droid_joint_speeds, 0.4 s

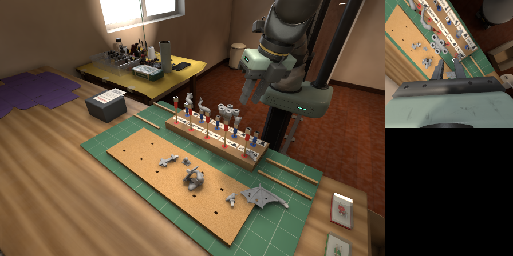R joints 11 42 34 56 -34 92 -35, 664 8 237, -2 -23 -97, -78 61 -13, 25. Torso joints 448. Base. Camera 1122 138 491, -66 -44 -61, -56 83 0

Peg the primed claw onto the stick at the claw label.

[-0.22, 0.28, 0.02, -0.18, -0.02, 0.12, -0.22, 0.77, 0.000, 0.000, 0.000, 0.000]
